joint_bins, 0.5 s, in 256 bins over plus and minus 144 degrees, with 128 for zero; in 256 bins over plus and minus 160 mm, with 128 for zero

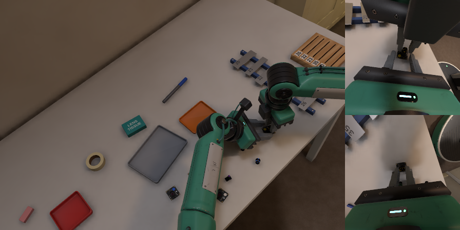R joints 69 43 -70 93 75 -96 -24, 630 -258 39, 0 0 -100, -94 33 0, 18. L joints 70 -5 -81 46 -59 61 -75, 640 -240 18, -27 -77 -58, -95 32 1, 40. Torso joints 559. Camera 360 204 870, 51 -26 -82, -62 -77 -13

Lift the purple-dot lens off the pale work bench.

128 134 126 143 113 138 129 71 131 133 125 137 125 123 140 99 127
